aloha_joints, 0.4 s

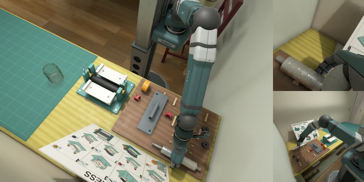R joints 65 55 77 13 29, 379 -626 35, 28 10 -95, 2 -99 -10, 46, tips 15 16 124, 21 77 126, 4 78 125. Torso joints 694. Base. Camera 169 -796 790, -15 44 -89, 87 48 9
[1.142, 0.957, 1.349, 0.231, 0.515, 0.48, 0.015, 0.016, 0.124, 0.021, 0.077, 0.126, 0.004, 0.078, 0.125, 0.694, 0.000, 0.000, 0.000]

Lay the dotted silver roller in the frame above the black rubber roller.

[1.143, 0.961, 1.334, 0.255, 0.514, 0.34, 0.016, 0.023, 0.124, 0.021, 0.068, 0.126, 0.004, 0.069, 0.125, 0.694, 0.000, 0.000, 0.000]
